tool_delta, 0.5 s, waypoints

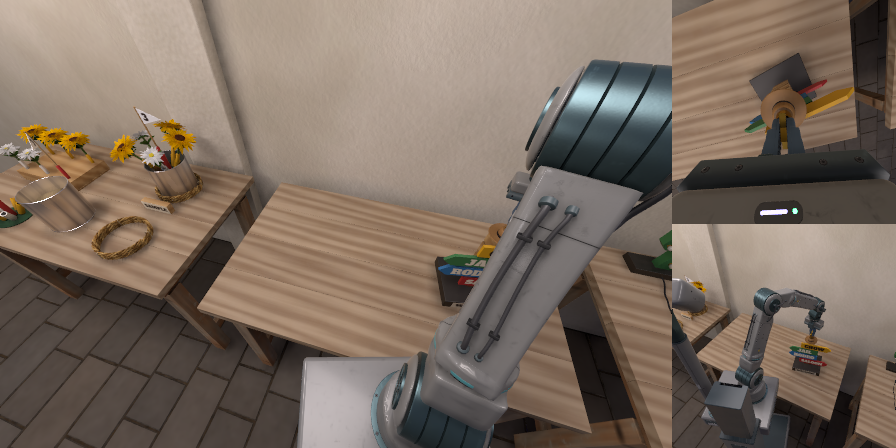R 445 483 438, 0 100 0, 88 0 -47, 8. Base. Camera 804, 0 75 66, 100 0 0

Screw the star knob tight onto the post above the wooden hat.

R501501500499501438534 B500500499
